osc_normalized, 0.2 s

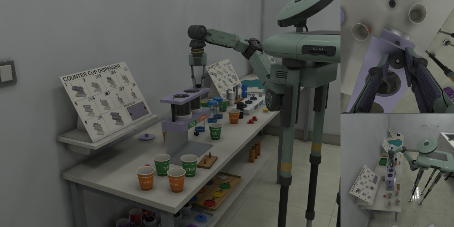R 572 174 324, 0 -1 -100, -76 -65 0, 27. Base. Camera -552 1386 682, 71 -64 -29, -68 -73 -4

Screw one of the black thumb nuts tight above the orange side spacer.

[0.000, 0.002, -0.001, 0.008, 0.009, -0.462, 0.35, 0.000, 0.000, 0.000]
